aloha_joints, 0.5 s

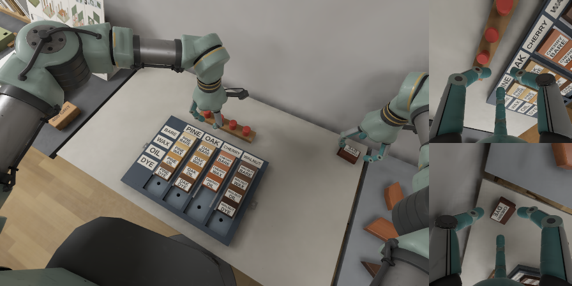R joints 86 35 -94 39 -119 101 -9, 641 -412 60, 0 0 -100, -95 31 0, 67, tips 0 -41 146, 36 21 147, -36 21 147. L joints 98 10 -110 74 -103 89 -99, 568 34 88, -1 0 -100, -68 -73 0, 39, tips 0 28 146, 24 -13 146, -23 -13 146. Torso joints 388. Base. Camera 212 -118 655, 43 17 -88, 34 -94 -2
[1.710, 0.182, -1.913, 1.283, -1.801, 1.562, -1.734, 0.28, 0.000, 0.028, 0.146, 0.024, -0.013, 0.146, -0.023, -0.013, 0.146, 1.504, 0.603, -1.632, 0.673, -2.077, 1.761, -0.157, 0.47, 0.000, -0.041, 0.146, 0.036, 0.021, 0.147, -0.036, 0.021, 0.147, 0.388, 0.000, 0.000, 0.000]

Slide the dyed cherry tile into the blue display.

[1.668, 0.166, -1.937, 1.021, -1.766, 1.575, -1.920, 0.28, 0.000, 0.028, 0.146, 0.025, -0.014, 0.146, -0.024, -0.014, 0.146, 1.498, 0.597, -1.632, 0.653, -2.076, 1.751, -0.165, 0.47, 0.000, -0.042, 0.146, 0.036, 0.021, 0.147, -0.036, 0.021, 0.147, 0.388, 0.000, 0.000, 0.000]
